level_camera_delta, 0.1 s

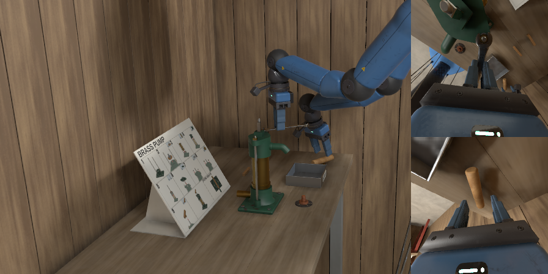R 435 652 1983, 29 94 18, -56 1 83, 52. L 225 460 1699, 0 100 3, -17 -3 99, 13. Base. Camera 1497, -2 27 96, 100 6 0

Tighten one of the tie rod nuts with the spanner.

R500498497500500500500 L501500485498511500487 B500500500
